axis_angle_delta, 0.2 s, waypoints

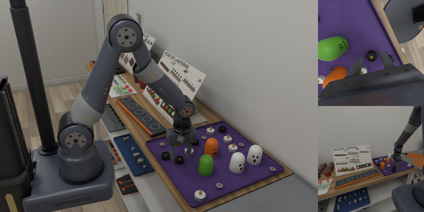R 440 -16 50, 1 0 -100, -99 12 -1, 54. Base. Camera 108 -792 738, 26 84 -48, 96 -28 2

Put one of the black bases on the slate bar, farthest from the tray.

position: 0.2 0.6 0.0; rotation: -0.01 0.01 1.00 4.5
base: 0.0 0.0 0.0
